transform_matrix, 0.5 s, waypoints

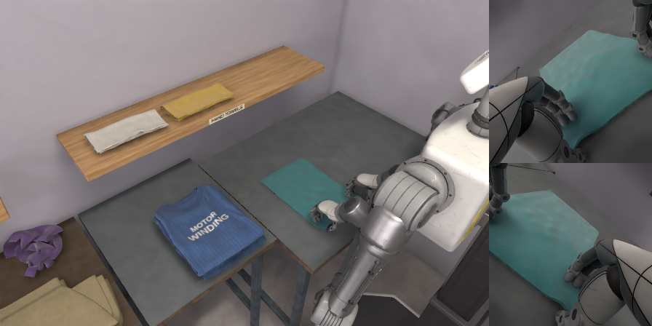R 363 -136 18, 7 1 -100, 99 8 7, 43, tips 14 22 134, 25 81 135, 7 81 135, -11 79 131. L 363 53 18, 7 -1 -100, -99 9 -7, 43, tips 14 -21 134, 25 -79 135, 6 -80 135, -11 -79 132. Base. Camera -128 865 1139, 57 -48 -67, -64 -77 0
right matrix: -0.080 0.994 0.067 0.363 0.997 0.080 0.008 -0.136 0.002 0.068 -0.998 0.018; gripper: 0.043; thumb: 0.014 0.022 0.134; index: 0.025 0.081 0.135; middle: 0.007 0.081 0.135; ring: -0.011 0.079 0.131
left matrix: -0.093 -0.993 0.069 0.363 -0.996 0.093 -0.015 0.053 0.008 -0.070 -0.998 0.018; gripper: 0.043; thumb: 0.014 -0.021 0.134; index: 0.025 -0.079 0.135; middle: 0.006 -0.080 0.135; ring: -0.011 -0.079 0.132
base: 0.000 0.000 0.000

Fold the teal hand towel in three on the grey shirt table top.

right matrix: -0.080 0.993 0.087 0.369 0.997 0.080 0.011 -0.136 0.003 0.088 -0.996 0.015; gripper: 0.003; thumb: 0.016 0.049 0.128; index: 0.024 0.065 0.133; middle: 0.007 0.070 0.133; ring: -0.011 0.071 0.131
left matrix: -0.094 -0.990 0.103 0.370 -0.996 0.092 -0.015 0.050 0.006 -0.104 -0.995 0.014; gripper: 0.003; thumb: 0.017 -0.048 0.128; index: 0.024 -0.063 0.132; middle: 0.006 -0.069 0.133; ring: -0.011 -0.070 0.131
